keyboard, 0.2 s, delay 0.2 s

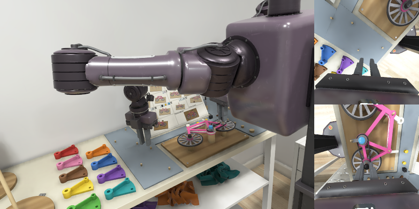R 233 472 930, 0 100 0, -48 0 88, 15. L -104 446 752, 0 100 0, 85 0 -52, 19. Base. Camera 1376, -5 37 93, 99 13 0

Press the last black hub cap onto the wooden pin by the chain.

R> f4 x15
